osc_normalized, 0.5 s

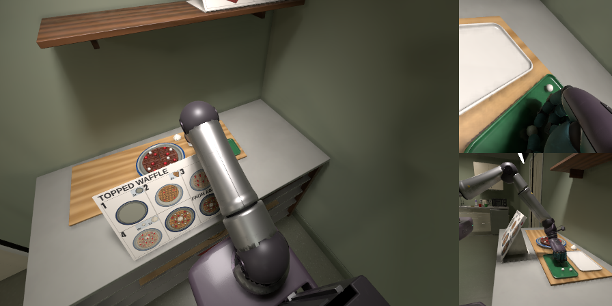R 646 -143 20, 0 0 -100, 21 -98 0, 3, tips 17 33 106, 18 59 108, 6 43 74, -10 40 66, -22 39 60. Base. Camera 11 116 807, 56 -32 -76, -49 -87 0

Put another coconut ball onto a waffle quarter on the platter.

[0.016, 0.036, 0.156, 0.000, 0.002, 0.028, 0.98, -0.001, 0.010, -0.008, 0.003, -0.014, 0.000, 0.003, 0.000, -0.030, -0.003, 0.002, -0.026, 0.003, 0.007, -0.027, 0.000, 0.000, 0.000]
